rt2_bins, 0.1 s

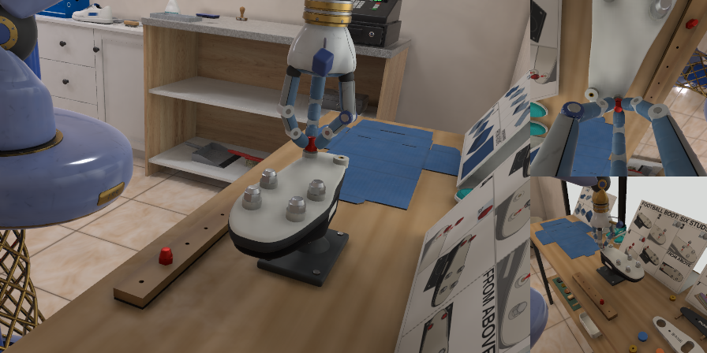R 524 96 157, 0 0 -100, -98 22 0, 10, tips 0 -14 145, 10 7 146, -11 7 146. Base. Camera 703 -518 356, -34 86 -38, 91 40 8

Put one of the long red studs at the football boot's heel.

0 128 128 129 128 128 128 255 128 128 129 128 128 128 128 128 128 128 128 128
